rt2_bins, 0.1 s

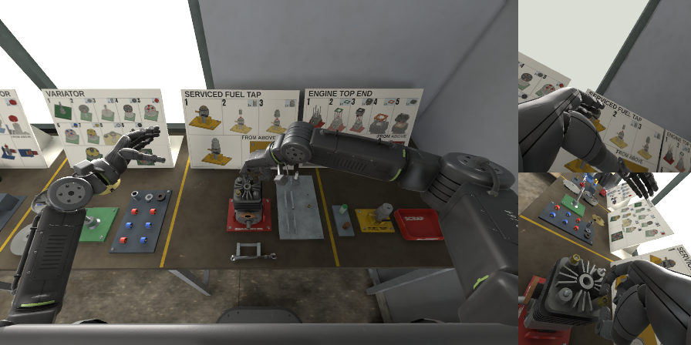R 479 7 182, 0 0 -100, 42 91 0, 5, tips 10 27 89, 21 52 92, 6 37 59, -8 34 53, -18 33 48. L 504 255 298, 38 -90 -22, -92 -35 -17, 81, tips 13 10 103, 18 -89 104, 3 -89 105, -11 -90 102, -24 -88 86. Base. Head 0 53. Camera 128 1 676, 60 0 -80, 0 -100 0

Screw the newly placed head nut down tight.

0 128 128 128 128 128 128 255 130 130 128 127 126 128 128 128 128 128 128 128 128 128 128 128 128 128 128 128 128 0 128 128 128 128 128 128 128 128 128 128 128 128 128 128 128 128 128 128 128 128
